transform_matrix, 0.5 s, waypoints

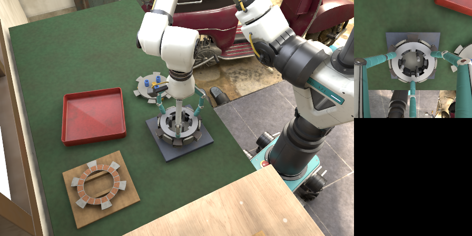R 465 -252 75, 0 0 -100, -69 -72 0, 103, tips 0 -56 199, 51 29 199, -51 29 199. Camera 808 129 787, -39 -44 -81, -77 64 2
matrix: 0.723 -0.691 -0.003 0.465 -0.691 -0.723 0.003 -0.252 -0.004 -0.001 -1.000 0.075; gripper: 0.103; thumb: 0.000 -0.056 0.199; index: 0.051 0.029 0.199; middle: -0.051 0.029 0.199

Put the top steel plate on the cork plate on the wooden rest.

matrix: 0.640 -0.768 -0.002 0.487 -0.768 -0.640 0.005 -0.257 -0.005 -0.002 -1.000 0.135; gripper: 0.088; thumb: 0.000 -0.044 0.198; index: 0.031 0.018 0.198; middle: -0.032 0.018 0.198
